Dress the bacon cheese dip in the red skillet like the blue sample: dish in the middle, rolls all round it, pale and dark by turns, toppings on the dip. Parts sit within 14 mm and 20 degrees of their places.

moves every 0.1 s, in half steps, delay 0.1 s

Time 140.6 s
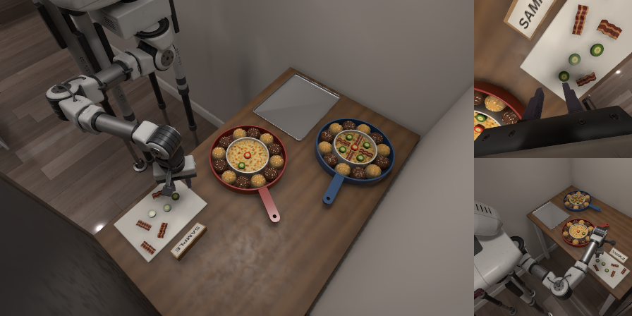C557 R453694346501600500403501477037e377644392

R478508489499494502500
hold
hold
R500500500
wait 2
R500508500
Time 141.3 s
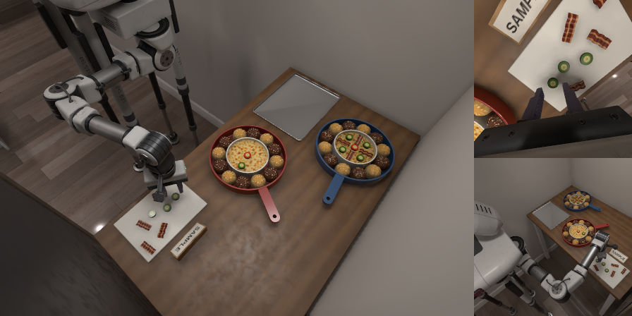C557 R448695344500600500404500473037e374646394

R500518500
R500532500
R500540500
R502536501
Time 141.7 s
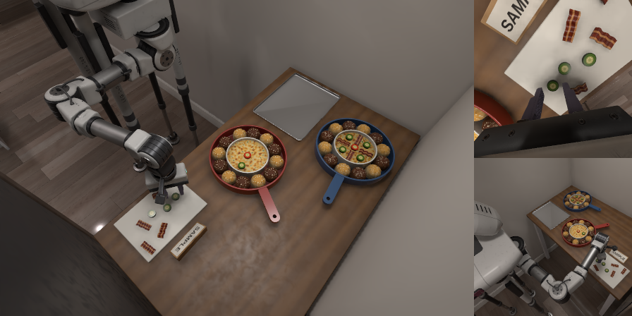C557 R448701344500600500404500473037e373649393

R500524500
R500512500
hold
hold
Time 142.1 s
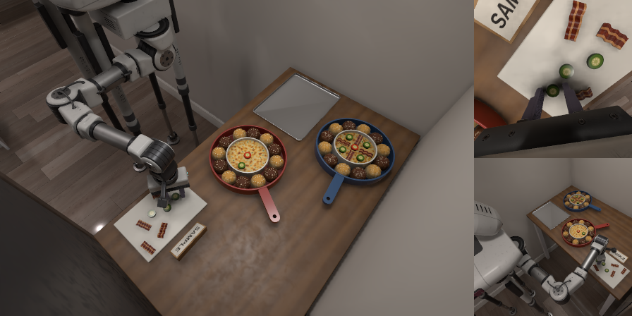C557 R448705344500600500404500473037e373650393

R500500500500500500488
hold
hold
hold
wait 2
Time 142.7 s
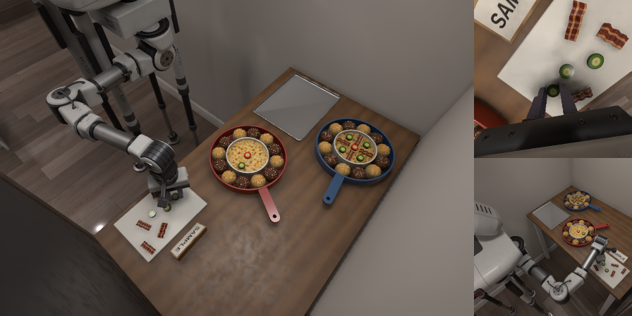C557 R448705344500600500404500473025e373650393

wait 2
R500484500
R503466502500498500500
R510444510500490500500e507480498
R522434521500482500500
